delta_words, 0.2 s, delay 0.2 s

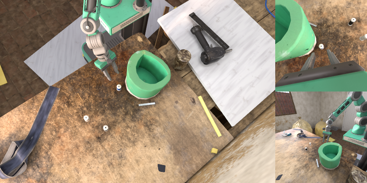R -42 1191 511, 30 91 -28, -67 0 -74, 48. Camera 1323, 8 94 33, 100 -8 0

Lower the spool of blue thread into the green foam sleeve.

R right 12 down 32 near 12 tipaway 1 ccw 1
